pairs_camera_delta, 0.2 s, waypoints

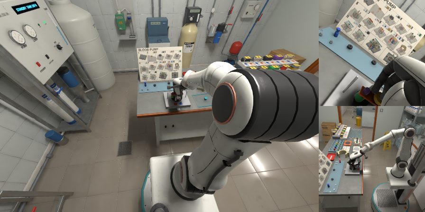R 128 -89 834, 0 58 81, -12 -81 58, 16, tips 25 40 155, 24 93 157, 9 62 105, -14 57 94, -31 56 85. Base. Camera 671, 0 -64 -77

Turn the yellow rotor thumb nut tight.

position x=+23 y=-4 z=+4 rotation rx=-0.3 ry=-0.1 rz=+0.1 grip=-1 thumb thumb_x=+0 thumb_y=+0 thumb_z=+0 index index_x=+0 index_y=-1 index_z=-1 middle middle_x=+0 middle_y=+0 middle_z=-1 ring ring_x=+0 ring_y=+0 ring_z=+0 little little_x=+1 little_y=+0 little_z=-1 | base forward=+0 left=+0 turn_left=+0.0
